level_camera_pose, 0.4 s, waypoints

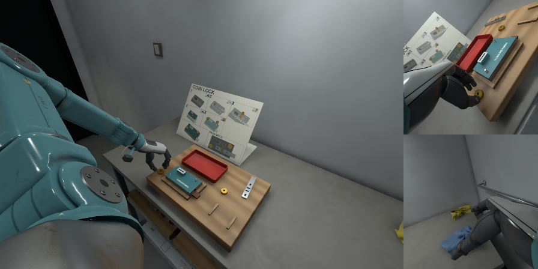R 443 344 -104, -16 53 83, 97 -6 22, 96, tips 15 -12 123, 21 106 124, 4 106 125. L -169 496 512, 0 100 0, -85 0 -52, 23, tips 15 -28 124, 24 -66 125, 7 -67 126. Base. Head 55 34. Camera 570, 0 55 83, 100 0 0
R611586224484553583597494522096t500500500i500500500m500500500 L458624378500600500415500448023t500500500i500500500m500500500 B500500500 E500500

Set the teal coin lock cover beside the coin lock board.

L462615377500600500400500492030t500503500i500497500m500497500
